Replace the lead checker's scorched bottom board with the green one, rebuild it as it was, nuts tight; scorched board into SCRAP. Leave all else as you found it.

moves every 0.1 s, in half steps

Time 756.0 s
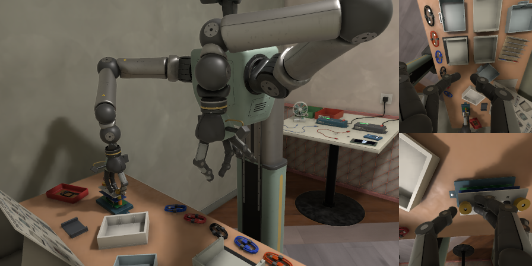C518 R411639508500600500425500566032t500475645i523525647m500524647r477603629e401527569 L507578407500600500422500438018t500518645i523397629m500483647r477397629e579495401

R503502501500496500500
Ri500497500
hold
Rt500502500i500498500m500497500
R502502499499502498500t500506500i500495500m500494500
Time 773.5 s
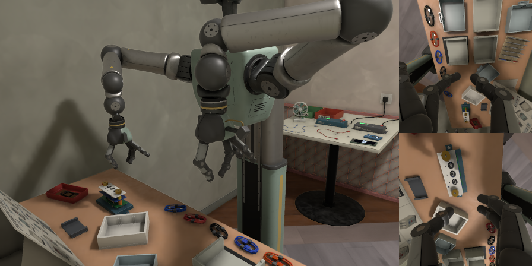C518 R417613513500600500575500566045t500468645i523531646m500531647r477600631e403515579 L506578407500600500422500438018t500518645i523397629m500483647r477397629e579495401

hold
hold
hold
hold
hold
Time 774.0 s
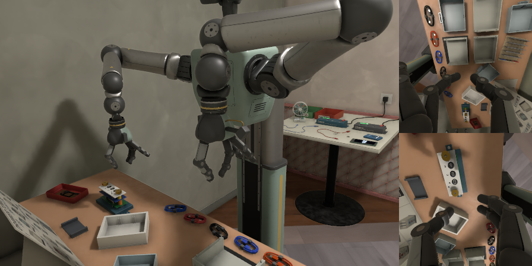C518 R417613513500600500575500566045t500468645i523531646m500531647r477600631e403515579 L506578407500600500422500438018t500518645i523397629m500483647r477397629e579495401

done
